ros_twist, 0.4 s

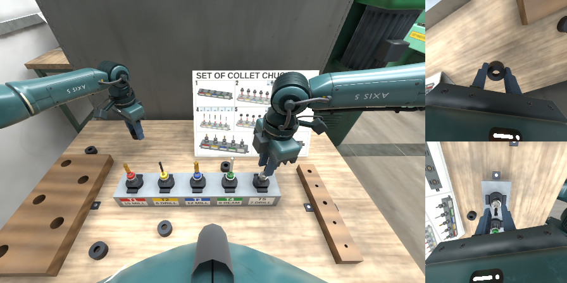R 399 -138 138, 0 0 -100, -97 -26 0, 23. L 579 263 96, -1 0 -100, 61 79 0, 35. Base. Head 0 44. Camera 111 0 507, 72 0 -69, 0 -100 0

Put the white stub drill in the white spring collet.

right_twist: {linear: {x: 0.012, y: -0.017, z: 0.088}, angular: {x: 0.00, y: 0.00, z: 0.42}}
right_gripper: {position: 0.056}
left_twist: {linear: {x: -0.123, y: -0.151, z: 0.093}, angular: {x: 0.01, y: 0.00, z: 1.19}}
left_gripper: {position: 0.024}
cmd_vel: {linear: {x: 0.000, y: 0.000}, angular: {z: 0.000}}
head: {pan: 0.00, tilt: 0.00}
